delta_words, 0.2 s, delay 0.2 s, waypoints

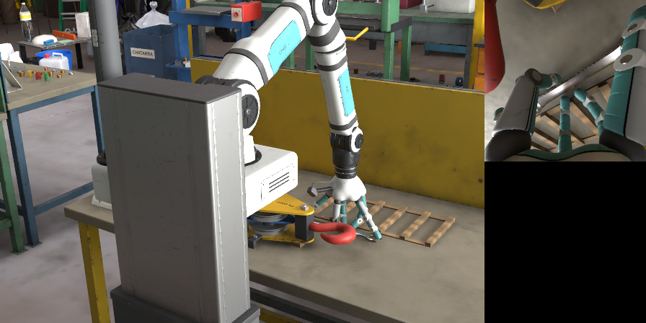R 250 816 1631, 0 100 0, 59 0 81, 33, tips 0 -25 146, 112 -37 130, 15 21 147, -14 18 146, -113 -37 129. Base. Camera 833, -1 35 94, 100 4 0

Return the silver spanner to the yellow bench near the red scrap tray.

R left 1 tipaway 0 close 12t500507500i500500500m495493499r503497500l500500500 B500500500
